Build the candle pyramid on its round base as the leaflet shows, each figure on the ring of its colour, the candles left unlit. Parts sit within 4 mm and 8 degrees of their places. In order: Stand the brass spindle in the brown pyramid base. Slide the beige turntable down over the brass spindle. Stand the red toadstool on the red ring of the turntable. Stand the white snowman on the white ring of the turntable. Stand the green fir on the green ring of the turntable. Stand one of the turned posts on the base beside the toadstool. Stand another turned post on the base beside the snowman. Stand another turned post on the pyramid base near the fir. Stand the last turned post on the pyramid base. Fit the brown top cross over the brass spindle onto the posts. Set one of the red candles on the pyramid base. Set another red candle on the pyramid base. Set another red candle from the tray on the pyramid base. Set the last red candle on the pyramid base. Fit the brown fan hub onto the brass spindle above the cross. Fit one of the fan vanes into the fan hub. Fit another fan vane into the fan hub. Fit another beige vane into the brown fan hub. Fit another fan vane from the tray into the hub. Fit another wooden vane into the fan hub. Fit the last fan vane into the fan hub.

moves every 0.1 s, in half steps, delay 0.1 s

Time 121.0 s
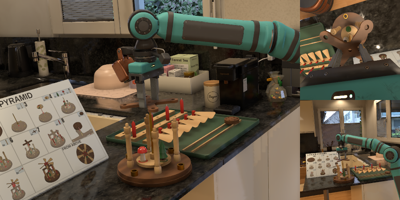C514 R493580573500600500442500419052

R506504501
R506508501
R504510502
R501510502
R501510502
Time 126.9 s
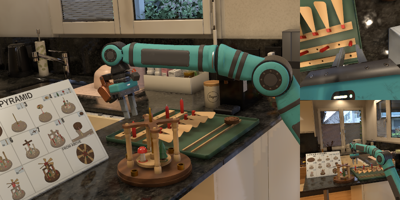C514 R475610646517598488442500419034

R500498497
hold
hold
hold
R505508497
R506520495
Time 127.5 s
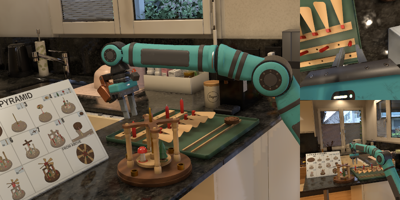C514 R474609646517598488442500419034

R508534494
R511540495
R509538496
R509530496
hold
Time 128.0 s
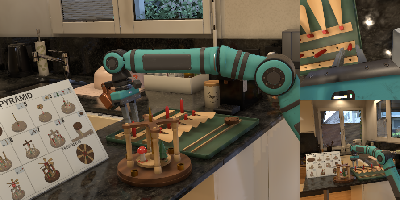C514 R476617645517598488442500419034

R503506498
hold
R503498500500500500476
hold
hold
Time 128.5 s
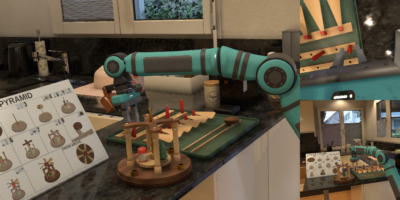C514 R476620644517598488442500419032

hold
R502498499
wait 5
R501500502
hold
hold
R502468499
R502440499
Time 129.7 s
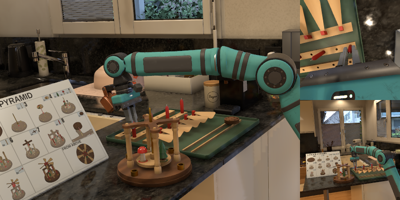C514 R476619644517598488442500419013

R503420498
R504426499
R503452500
hold
hold
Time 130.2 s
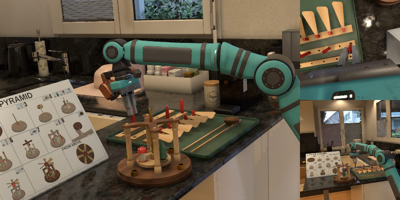C514 R476606644517598488442500419013

hold
R503490483
R503486463
R502486424
R503494392500502503500
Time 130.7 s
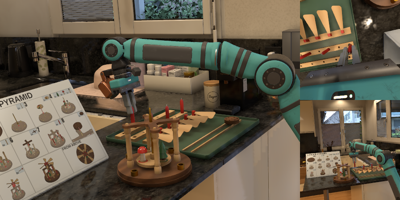C514 R476604640517598488442500419013

R501498364
R502498353
R499500350
R498502351
R496502362
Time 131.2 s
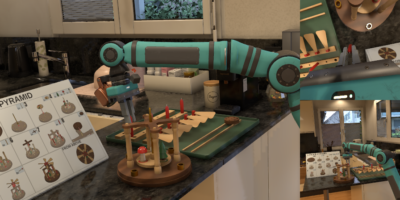C514 R476605609516598488441500419013

R493506381497498500500
R493510416
R496514451
R501510477
hold
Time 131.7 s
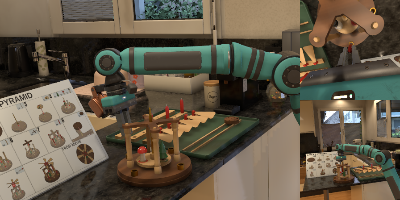C514 R474607588516598488442500419013

hold
hold
hold
hold
R502496503
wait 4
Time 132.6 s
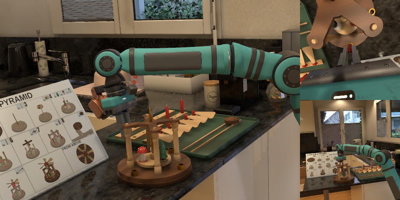C514 R474608587516598487442499419013

R504498502
R504502502
R504506502
R504508502
R503510500
R503510500
R503510500
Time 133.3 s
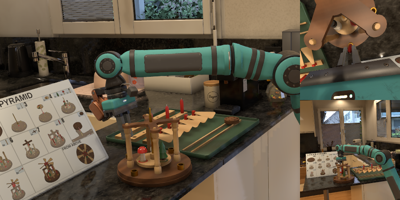C514 R474609587516598487442499419013

R504510502
R504510502
R501510502
R501510502
hold
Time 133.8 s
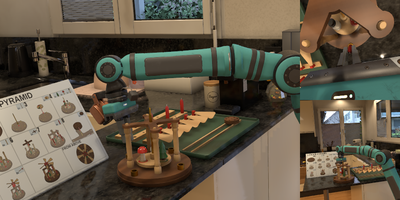C514 R474612587516598487442499419013

R503502500
hold
hold
R503498500499500498517
hold
R503498500500500500500
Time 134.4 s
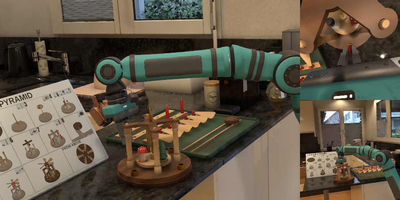C514 R474614587516598487442499419014

hold
hold
hold
hold
hold
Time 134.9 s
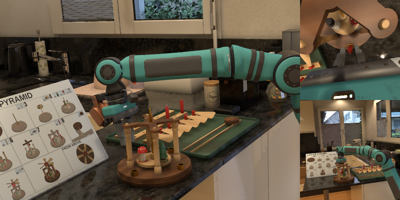C514 R474614587517598487442499419030

hold
hold
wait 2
R499468506
R494440512
R493420525503500505500
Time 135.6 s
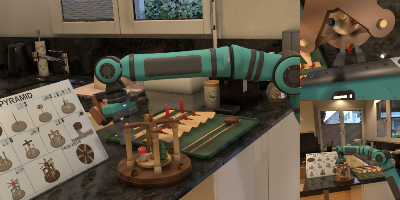C514 R474611588517598487442499419030

R499424543507502510500
R512444575514504520500
R526466605522504531504
R538490626528504539500
R546504635532504543500
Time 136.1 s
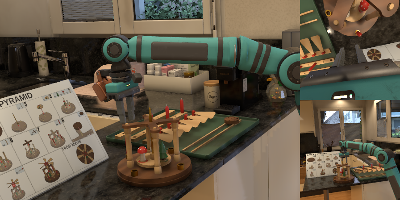C514 R475599603503600497440499420034

R548516641535502544500
R549522641537502545500
R551524640537500545500
R553524638535500546500
R552526637533498543500
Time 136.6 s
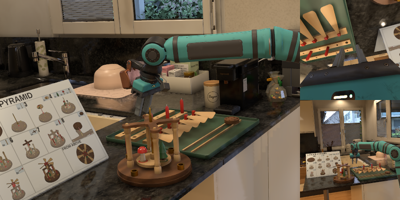C514 R486603634470593523439499421034

R550528631532498541500
R542528619529496535500
R533528600524496529500
R520524570516498518500
R507522544508498511500
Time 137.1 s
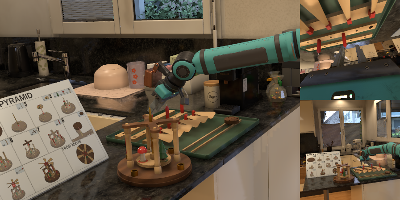C514 R495610661445574539441500419034

R502512520
R500504507502500503500
R503498500
hold
hold
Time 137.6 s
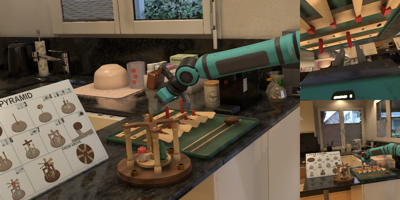C514 R495612665442571541442500419034

hold
hold
R500498497
hold
R500498497
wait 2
R497506502
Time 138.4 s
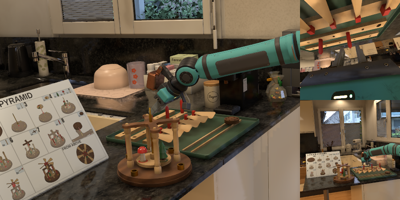C514 R495612665443571541442500419034

R492514506
R485526510
R482528513
R484526512
R487520509
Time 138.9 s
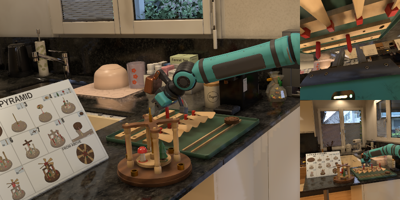C514 R492617667443571541442500419034

hold
hold
R503498500
R503498500500500500476
hold
hold
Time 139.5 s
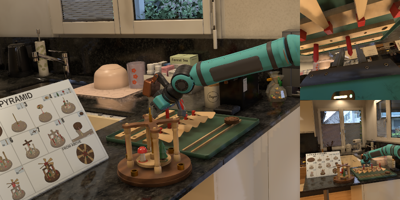C514 R491619668443571541442500419034

hold
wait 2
R502468499
R502440499
R502420499
R502426499500500500500
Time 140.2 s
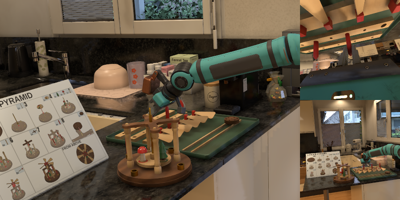C514 R491617668443571541442500419013

R502452499
R502478499
hold
hold
hold
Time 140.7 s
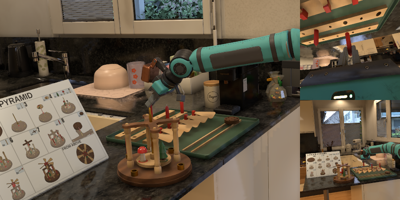C514 R491605668443571541442500419013

R499488488
R493476473499502498500
R481462442498504497500
R469454416498506497500
R459450394498508497500
R454450382498512497500
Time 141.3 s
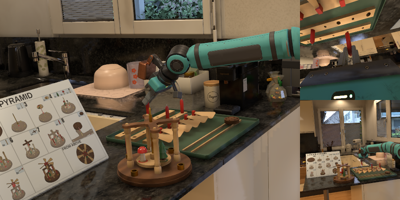C514 R487600659445572542440500420013

R452452375498512497500
R452456374497514497500
R453460372496514498500
R453462374496516498500
R455464372496518498500
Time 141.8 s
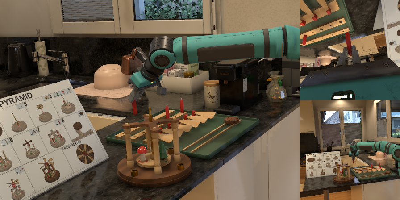C514 R477591634451574545433501426013

R458466371499518499500
R461472368499520499500
R464474367499522499500
R468480368498524499500
R476486366500526500500
